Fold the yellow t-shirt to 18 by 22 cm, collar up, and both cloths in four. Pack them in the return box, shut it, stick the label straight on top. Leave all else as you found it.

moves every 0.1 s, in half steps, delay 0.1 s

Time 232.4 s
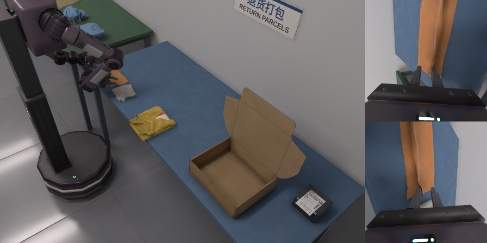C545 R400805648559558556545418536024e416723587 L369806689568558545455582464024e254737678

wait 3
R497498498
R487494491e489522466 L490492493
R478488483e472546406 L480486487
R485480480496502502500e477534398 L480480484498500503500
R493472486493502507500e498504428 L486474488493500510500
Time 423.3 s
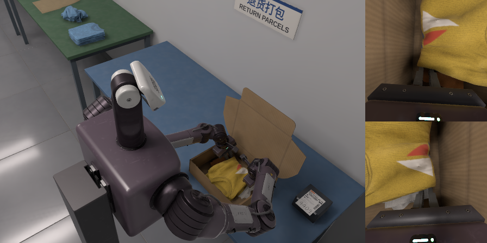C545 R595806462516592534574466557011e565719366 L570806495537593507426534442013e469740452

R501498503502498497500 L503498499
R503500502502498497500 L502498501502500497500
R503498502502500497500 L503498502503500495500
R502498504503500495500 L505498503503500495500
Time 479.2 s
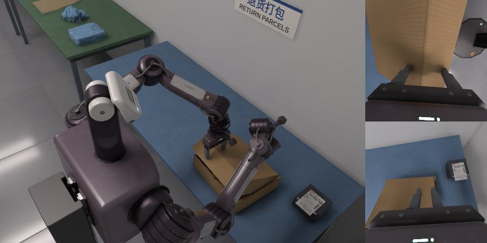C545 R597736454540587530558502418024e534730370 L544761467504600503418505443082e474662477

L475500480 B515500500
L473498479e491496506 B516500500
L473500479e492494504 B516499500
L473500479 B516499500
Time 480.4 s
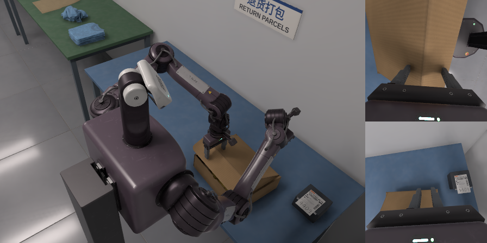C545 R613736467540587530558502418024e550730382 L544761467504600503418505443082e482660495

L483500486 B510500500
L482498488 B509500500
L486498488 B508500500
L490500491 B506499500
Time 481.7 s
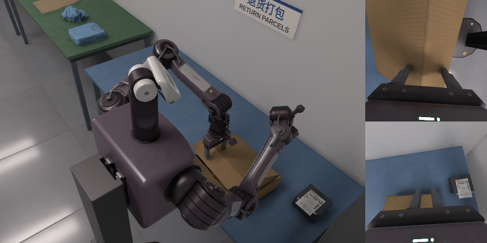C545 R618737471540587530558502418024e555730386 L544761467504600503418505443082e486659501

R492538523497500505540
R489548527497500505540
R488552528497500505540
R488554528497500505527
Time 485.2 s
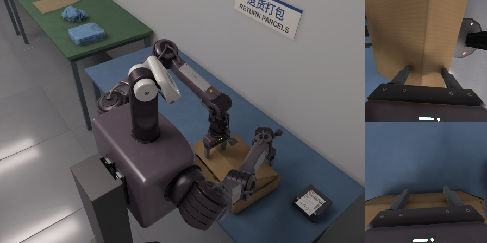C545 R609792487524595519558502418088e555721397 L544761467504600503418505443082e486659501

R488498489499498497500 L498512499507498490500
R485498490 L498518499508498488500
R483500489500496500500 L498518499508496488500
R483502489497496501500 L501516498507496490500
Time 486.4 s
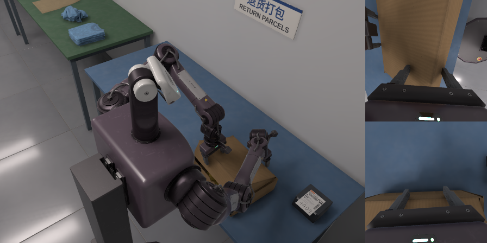C545 R603791484525595520559501419088e553729391 L545770467518597513422522441082e486664501

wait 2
L505498503
L508500506502502497500
L509500508504504498500
L507502507504504498500
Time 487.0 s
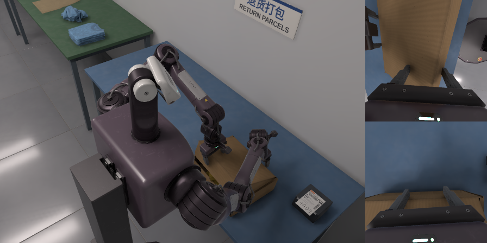C545 R603791484525595520559501419088e553729391 L545770467519597513422523442082e486664501

L507504507502504497500
L506506506503504495500
L506508506507502493500
L504508505507500493500
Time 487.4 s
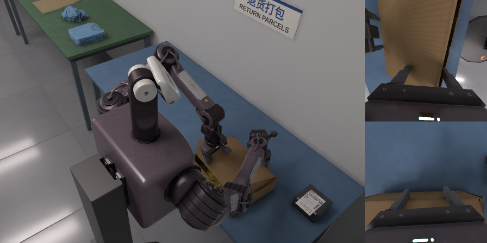C545 R603791484525595520559501420088e553729391 L546771468520597514421525444082e486665502

L502508504506500492500
L502510504506500492500
L501510503506500494500
L502508501504500493500
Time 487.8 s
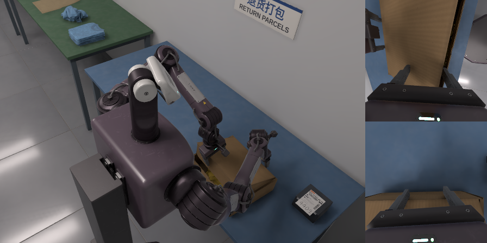C545 R603791484525595520560501420088e553729391 L546773468525595517422530446082e486666502

L500508500504500493500e508502496
L500508500504498493500
L502508501506500494500
L502508501506500494500
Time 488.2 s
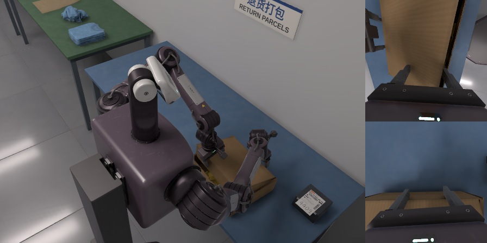C545 R603791484525595520560501420088e553729391 L546775468528594519423534446082e487667501

L502508501504500493500
L502510501503500495500
L502508501503500495500
L502508501504500493500
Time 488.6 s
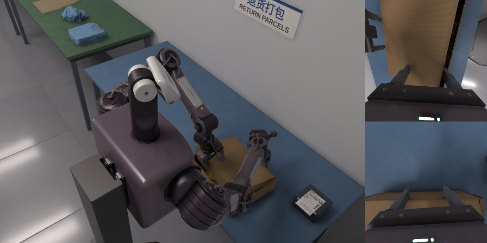C545 R603791484525595520560501420088e553729391 L546778468531593521424538447082e488669501

L502508501504498493500
L502508501506498494500
L502508501
L502506501503500495500
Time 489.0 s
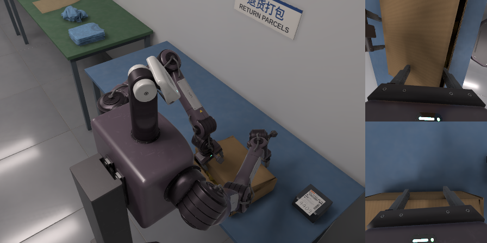C545 R603791484525595520560501420088e553729391 L545780468534591524425541448082e488670501

hold
L502500501
hold
hold
L502498501499500502500
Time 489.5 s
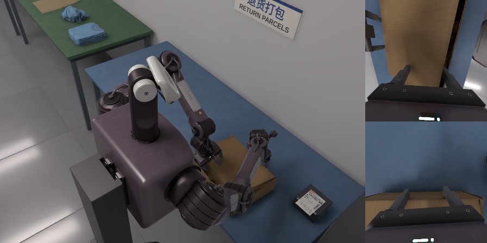C545 R603791484525595520560501420088e553729391 L545781468535590525426543448082e489671501

L502496501497500505500
L502494501494500508500
L500494500492500512500
L498492499490500515500
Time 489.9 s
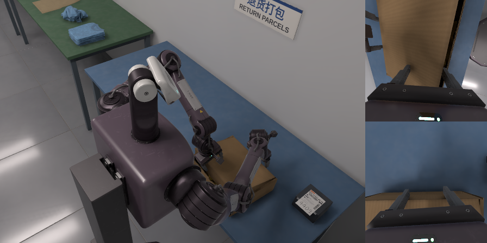C545 R603791484525595520560501420088e553729391 L545780467531593522424538447082e488671501

L498492499488500518500
L498496499485500522500
L498498499485500522500
L499500497485500522500e513498492
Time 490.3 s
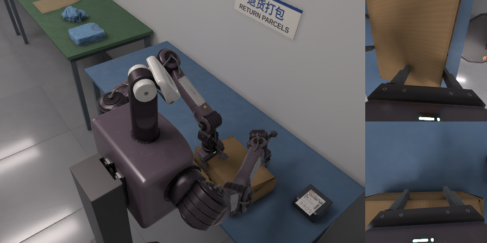C545 R603792484525595520560501420088e553729391 L544779467519597513420523445083e488669501

L499502497485500522500
L499504497488498518500
L498510499489498517500
L498516499491500513500
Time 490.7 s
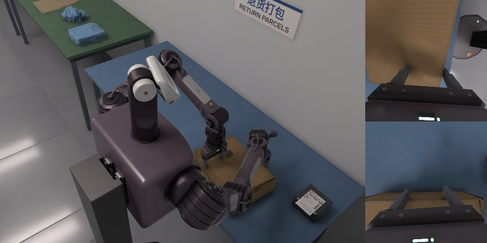C545 R603792484525595519560501420088e553729391 L543779467504600504418506443083e490669500

L498522499492500509500
L499520497494498506500
L500516500497498505500
L500510500497500505500
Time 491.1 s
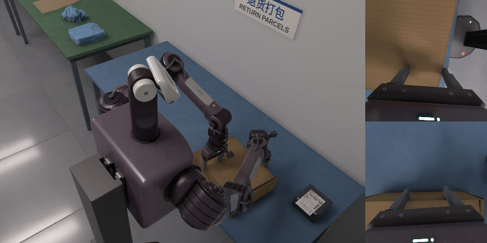C545 R603792484525595519560501420088e553729391 L543783466499600499418498443083e491672499

hold
hold
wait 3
L501504498
L501506498
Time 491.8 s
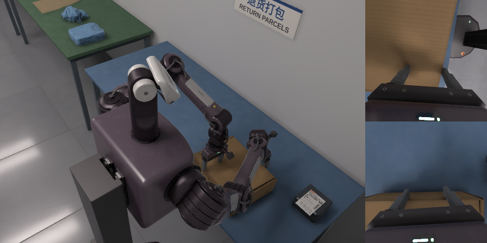C545 R603792484525595519560500420088e553728391 L543784466498600499418497443083e492673499

L501508498
L501508498
L501506498497498505500
L501506498
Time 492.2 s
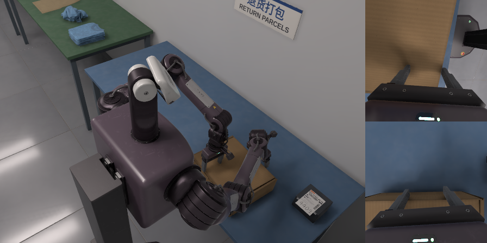C545 R603792484525595519560500420088e553729391 L543785466497600498418497443082e492674498

L498506499
L497504498
L497504498
L497506498499500502500
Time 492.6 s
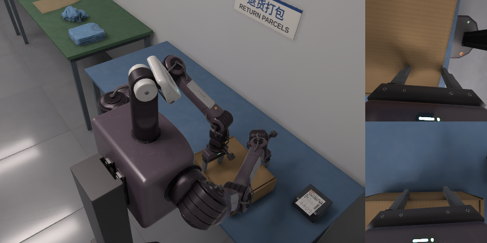C545 R603792484525595519560501420088e553729391 L543786466496600497418495443082e493674498

L497508498
L497508498499500502500
L497506498
L498504496499500502500
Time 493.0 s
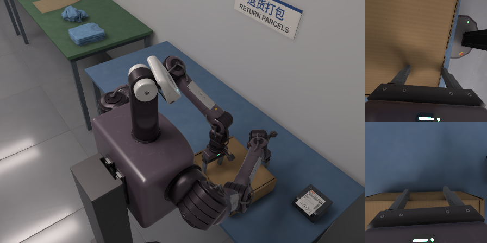C545 R603792484525595519560501420088e553729391 L543788466495600497418494443082e493675498

L498504496
hold
L497502498
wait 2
R500488500498498499497 L497490498
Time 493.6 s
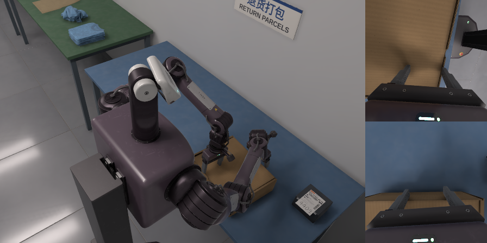C545 R603792484525595519560500420088e553729391 L543788466495600497418494443082e493676498

R502474501 L495478497
R505456503 L498464496e498474503
R507446500501496498500 L497456498498500499500
R512440486501490496497 L495456504500498493500
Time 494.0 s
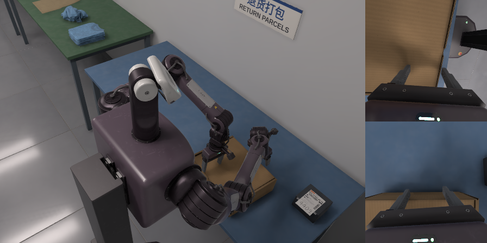C545 R604787484525595519561500421085e553728391 L543784466495600496418493443082e492673498

R517442468500484490500 L493460510503496488500
R525444449499480487497 L488462518504496483500
R532448435498480489500 L484466523504498483500
R535456427500480490497 L482472527504498483500
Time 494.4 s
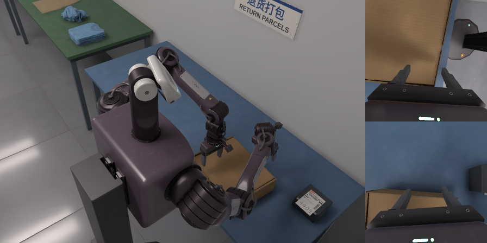C545 R608774478529593522569495428079e554732385 L541775469503600498419501441082e484667503

R536468425501480488500 L484474528504496483500
R532480428497480486497e507518457 L484476523503496488500
R526486433496478485500e509514458 L487480520502498489500e464488510
R523490434495476487497e503512456 L488482518503500492500
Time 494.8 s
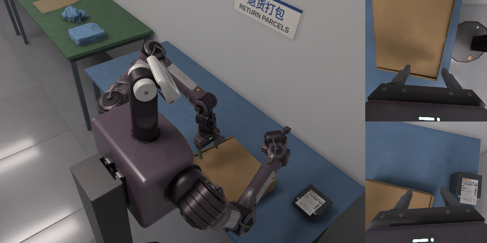C545 R615767462534590526579488440073e554737374 L538769475515599501421512439082e472664508

R520492434495476487500e499512456 L487480515502502494500
R516494434494476484497 L485482514502500494500
R512494433494476484500 L487484513503500492500
R510494432496476485497 L488484514503502492500
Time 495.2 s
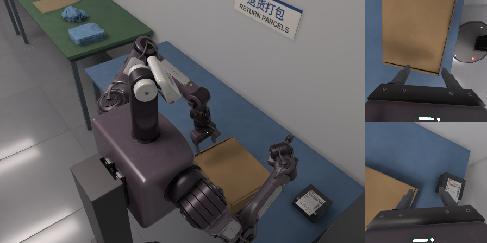C545 R620765448539587529587476456067e553741363 L535765479521598502422518440082e464662510

R510494432496476485500 L489486512502500494500
R508496438495480487497 L489490509502500494500
R505496446496482488500 L490492508502500494500
R504498459497486491497 L494494506
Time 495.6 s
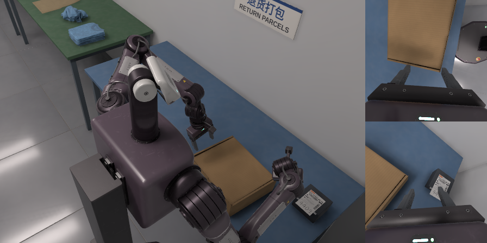C545 R622764433543584533589464473061e551743351 L533763481526597503423523440082e456662511

R500498471497490493500 L495498504501500498500
R500498486499496497497
hold
R497500501500500500497 L498498499
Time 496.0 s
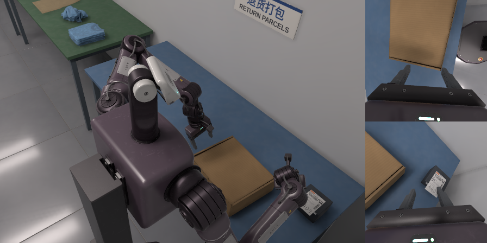C545 R623764427545582535589459481055e550743344 L532762483528596504424525441082e454662512

hold
R497498498500500500497
hold
R498498499500500500497
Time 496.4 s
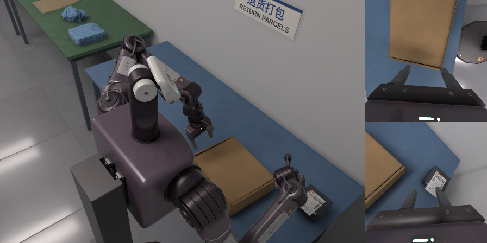C545 R623764427545582535589459481049e550743344 L532762483528596504424525441082e454662512

hold
R498498499500500500497
hold
R499498497500500500497
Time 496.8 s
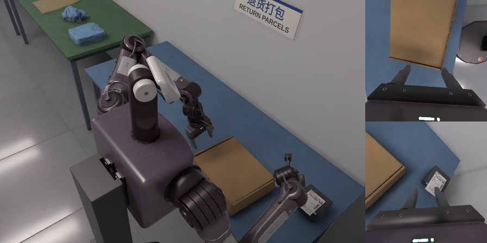C545 R623764427545582535589459481043e550743344 L532762483528596504424525440082e454662512

R503500495501498496500
R506502494500494490497
R508504491500492486500
R511506491501490481497
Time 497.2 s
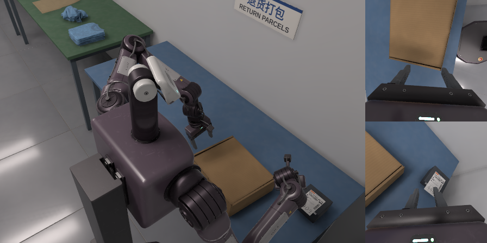C545 R624764426547580536588456483037e552742339 L532762483528596504424525440082e454662512

R513510492500488478500
R514512490501486477497
R512512489501486477500
R512512489500486476500
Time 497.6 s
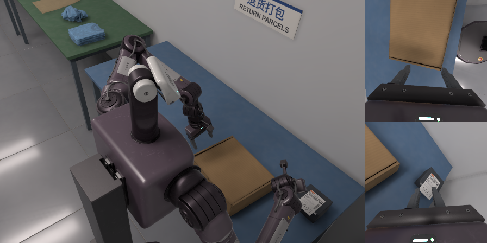C545 R627767425556572541581443491031e557734324 L532762483528596504424525441082e454662512

R511514491501486474500
R509516490500486476500
R509514490500488476500
R509514490502488475500
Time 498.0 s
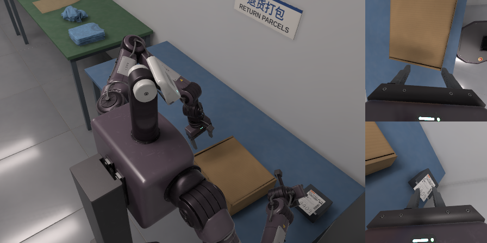C545 R630771423563562547570428500031e559727314 L532762483528596504424525440082e454662512

R509518490502488475500
R509518490500488476500
R507518490498490474500
R506520487499494473500
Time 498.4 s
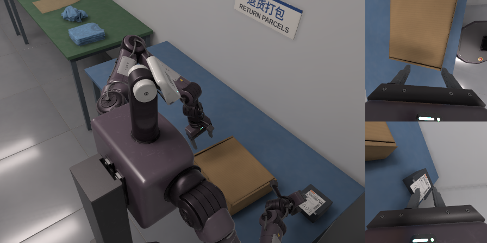C545 R632775420569549553555417505031e559724311 L532762483528596504424525441082e454662512

R506524485499494473500
R503526485499494473500
R502526487499494473500
R501526488499494473500
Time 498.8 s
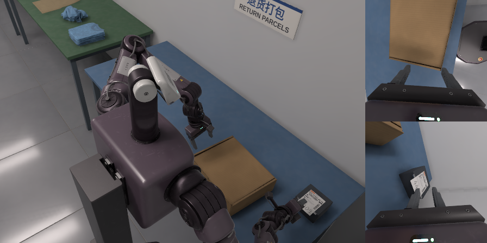C545 R634780418575534557536407509031e557727312 L532762483528596504424525441082e454662512

R501526491499494473500
R499526494501496474500
R498524496506498477500
R497522498508498484500
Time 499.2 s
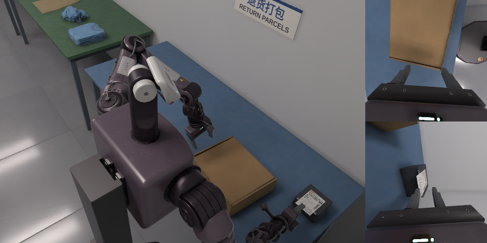C545 R634786416578519560516402510031e554732316 L532762483528596504424525441082e454662512

R498516499508500488500
R498508499507500493500
hold
hold
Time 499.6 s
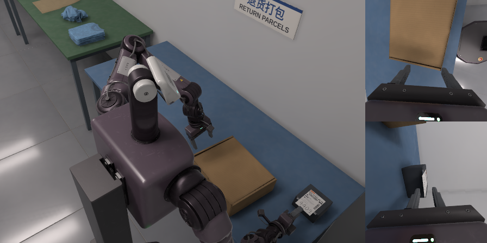C545 R634790415579508561506400505031e551737322 L532762483528596504424525440082e454662512

hold
hold
R500500500
R501500503
R498500503
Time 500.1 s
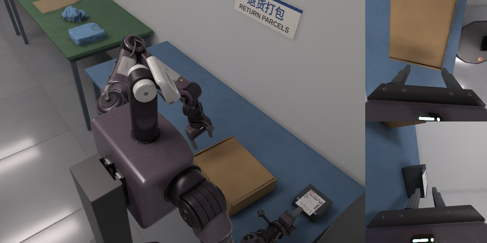C545 R635791416579507561506400504031e551737322 L532762483528596504424525441082e454662512

hold
R498498499
hold
R500498500500500500497
R502500501
R503502502501502498500
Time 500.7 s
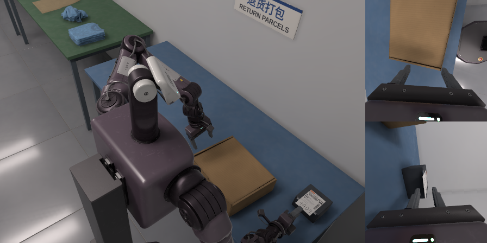C545 R635791416579508561506400504031e551737323 L532762483528596504424525441082e454662512

R507502507501502496497
R510502509501500496497
R514502512
R514504512500500500497
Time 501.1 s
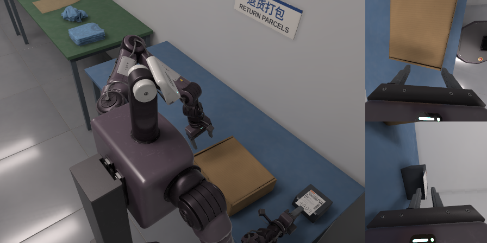C545 R637791417579505561504400504025e551739326 L532762483528596504424525440082e454662512

R515502513
R517500511501500498497
R512500511
R510500509
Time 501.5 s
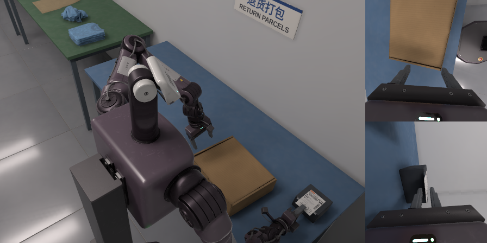C545 R640792420579505561503400503019e552740331 L532762483528596504424525441082e454662512

R508498506
R505496503
hold
hold
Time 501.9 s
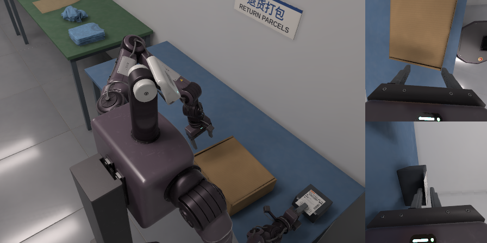C545 R643792422579505561503400503019e553740334 L532762483528596504424525440082e454662512

R498498499500500500496
hold
hold
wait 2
R498498499500500500496
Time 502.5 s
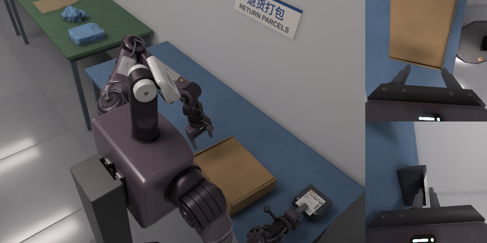C545 R643793422579505561503400503015e553740334 L532762483528596504424525440082e454662512

hold
R498498499500500500497
hold
R498498499500500500497
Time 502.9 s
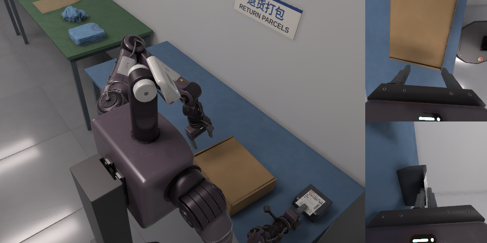C545 R643793422579505561504400503006e553740334 L532762483528596504424525440082e454662512

hold
hold
hold
hold
hold
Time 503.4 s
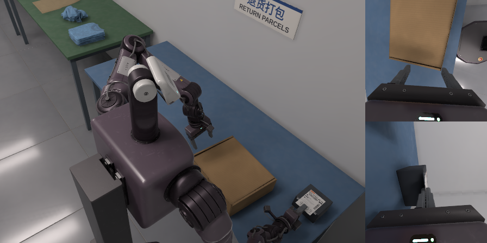C545 R643792422579505561503400503000e553740334 L532762483528596504424525440082e454662512

hold
hold
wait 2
R498498499498500503500
R497496501496500507500
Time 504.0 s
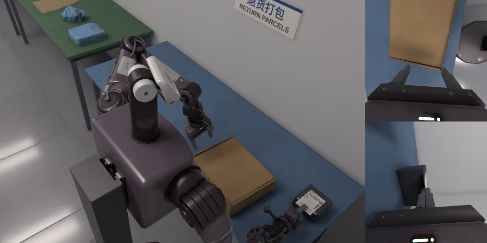C545 R643792422579505561504400503000e553740334 L532762483528596504424525441082e454662512

R497494501494500508500
R497492501493500510500
R500492500491498510500
R501490498491498510500
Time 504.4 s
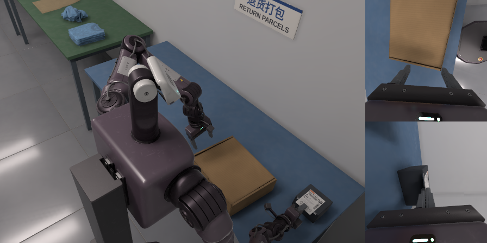C545 R643792422578514560511401508000e554738330 L532762483528596504423525441082e454662512

R500488500493500510500
R499490502493500510500
R499490502493500510500
R499488502494500508500
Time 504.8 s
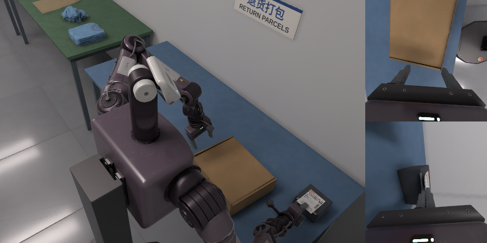C545 R643790423577524560519403515000e557735325 L532762483528596504424525441082e454662512

R500488500493500507500
R500488500493500507500
R500490500494500508500
R500490500494500508500
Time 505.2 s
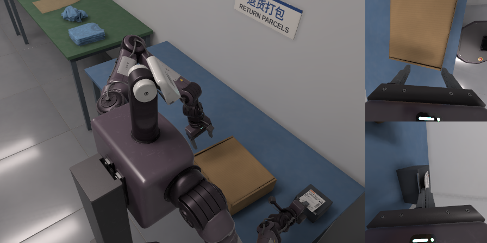C545 R643788423575532558525405519000e559732322 L532762483528596504424525440082e454662512

R500490500494500508500
R499490502496500507500
R500490500494500506500
R498492499495500504500
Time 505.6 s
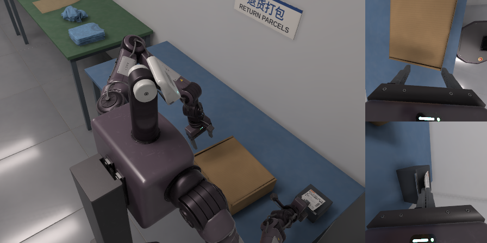C545 R643786423573538557530408523000e561730321 L532762483528596504424525440082e454662512

R498494499498500503500
hold
hold
R497498501 L498498499500500500497
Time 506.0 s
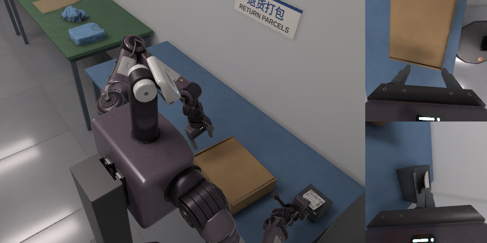C545 R644785423572541556532409525000e562729320 L532762483528596504423525441082e454662512

R501488503e511492502 L498498503498496499500
R504478505499498502500e514488500 L500498507496492499500
R508466506 L501498513494486501500
R509456508498500503500 L503498517494480501497
